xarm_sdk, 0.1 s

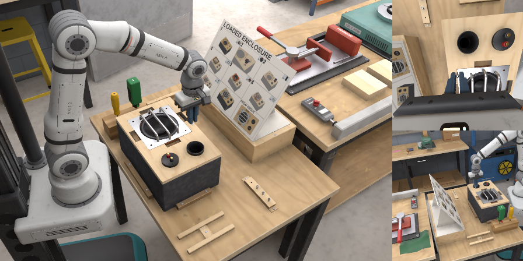R 472 95 237, 1 -1 -100, -94 -35 0, 8. Base. Camera 249 -859 1143, 17 69 -70, 98 -22 2
arm.set_servo_cartesian([471.8, 95.0, 237.0, -179.8, -0.4, -69.6])
arm.set_gripper_position(61)
base.move(0.0, 0.0, 0.0)

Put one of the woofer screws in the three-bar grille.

arm.set_servo_cartesian([453.5, 109.4, 221.8, -180.1, 0.0, -69.7])
arm.set_gripper_position(0)
